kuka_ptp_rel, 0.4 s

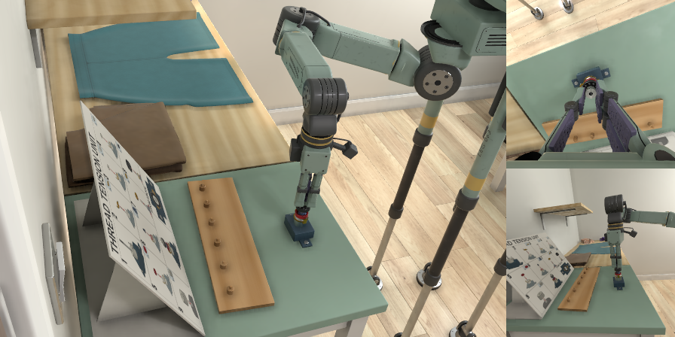R joints 22 100 -81 108 -78 95 -80, 615 257 107, 0 0 -100, 20 98 0, 17. Torso joints 608. Camera 969 1082 885, -21 -75 -63, -98 20 9

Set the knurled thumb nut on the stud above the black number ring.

PTP_REL {A1 0.24, A2 1.08, A3 -1.04, A4 0.29, A5 0.64, A6 -1.43, A7 15.99}
GRIP(9.4)
